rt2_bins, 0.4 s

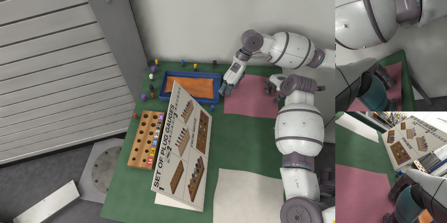R 625 -300 21, 5 -2 -100, 47 88 1, 43, tips 22 26 154, 30 89 155, 6 90 154. L 428 -306 20, 5 1 -100, -44 90 -2, 32, tips 22 -34 152, 29 -87 154, 6 -86 154. Base. Camera 596 404 945, 27 -47 -84, -94 -30 -14

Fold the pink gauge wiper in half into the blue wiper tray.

0 128 128 129 128 128 128 188 128 127 128 128 127 127 128 125 127 128 128 128 128 128 128 241 129 115 125 128 137 126 128 133 127 128 128 128
